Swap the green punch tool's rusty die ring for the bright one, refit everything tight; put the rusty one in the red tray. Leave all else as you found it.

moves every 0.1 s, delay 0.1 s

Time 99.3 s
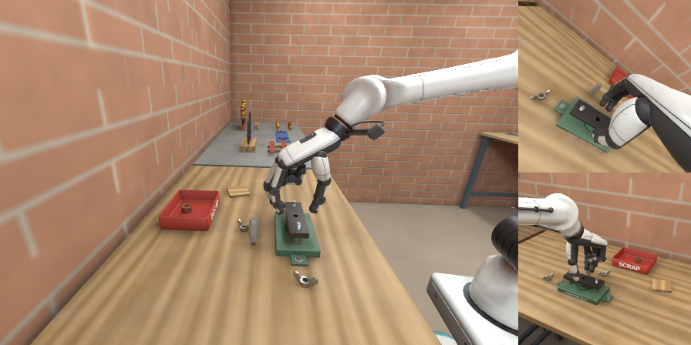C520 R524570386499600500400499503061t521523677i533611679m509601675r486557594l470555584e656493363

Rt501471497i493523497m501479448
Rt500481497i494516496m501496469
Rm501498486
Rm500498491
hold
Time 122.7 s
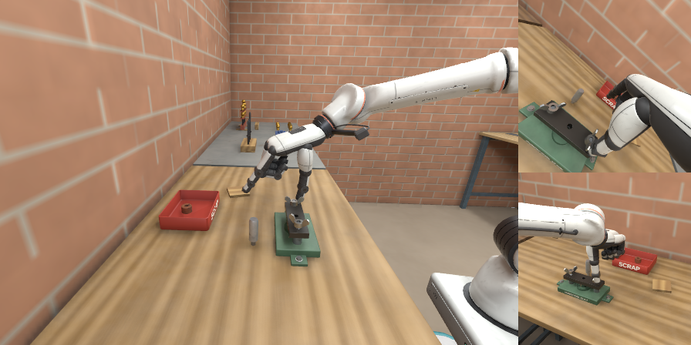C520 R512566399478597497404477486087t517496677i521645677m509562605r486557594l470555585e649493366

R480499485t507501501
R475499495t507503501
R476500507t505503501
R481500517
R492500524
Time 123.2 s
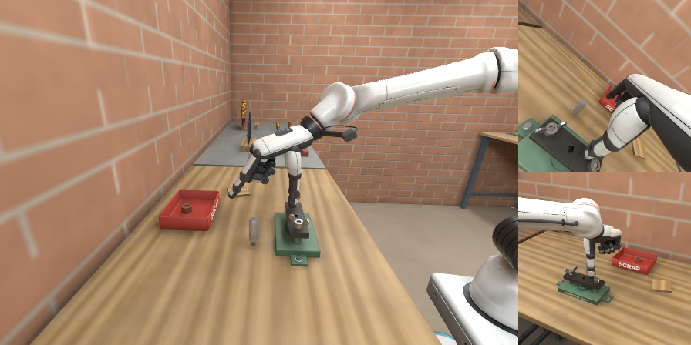C520 R502566392479598497403479486093t525489676i521645677m509562605r486557594l470555585e642493368

R502499526t497503500
R513499521t495502500
R521500515t493500500
R526500504t494499500
R526499494t495497499
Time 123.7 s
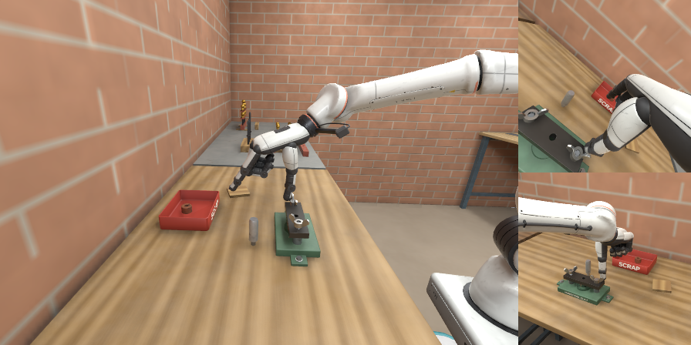C520 R504567403478598497403478486087t524496677i521645677m509562605r486557594l470555585e641494370

R519499484t498497499
R511499477
R499500474t503498500
R489500477t505499500
R480500485t507501501
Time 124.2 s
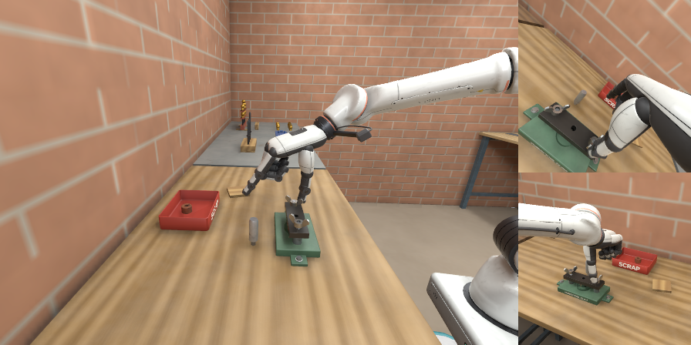C520 R512567395478597498404478486090t516492676i521645677m509562605r486557594l470555585e650493365

R475499495t507503501
R477500506
R482500516
R491499523
R501499526t497502500
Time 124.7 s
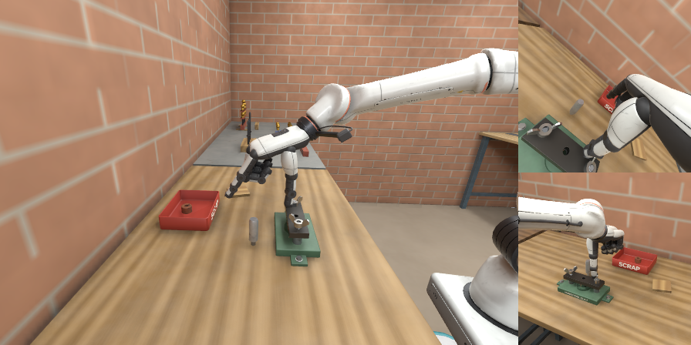C520 R501567394479598497403479486092t526491676i521645677m509562605r486557594l470555585e640494369

R513499521t495501500
R521499515t494499500
R525499505t494499500
R524500496
R520500489
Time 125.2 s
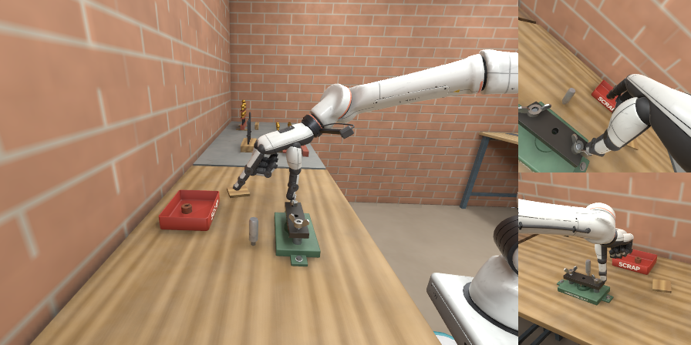C520 R507567403478597497404478486086t522496677i521645677m509562605r486557594l470555585e643493369

R514499484
R507499482t502497499
R502499482t504497499
R498500485t505499500
R495500489t506501501
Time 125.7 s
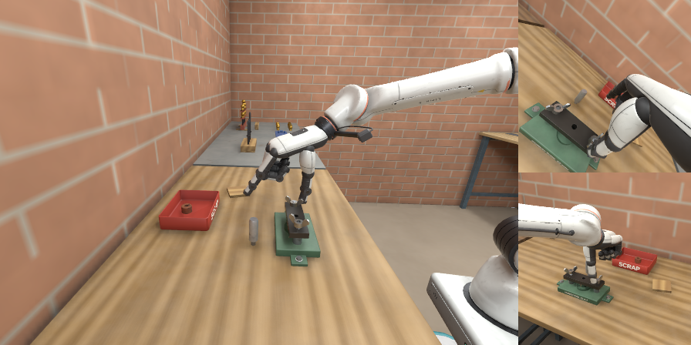C520 R513567396478597497404478486089t518494676i521645677m509562605r486557594l470555585e650493365

R490499491t508502501
R486499492t510504502
R485500494t511506502
R484500496t512509503
R485499497t512512504
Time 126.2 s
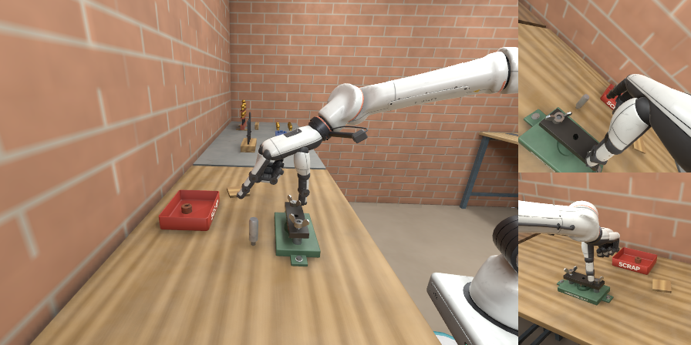C520 R509567392479598498403479484102t516480673i521645677m509562605r486557594l470555585e647493366

R487499497t511514504
R490500497
hold
hold
Rt506515504
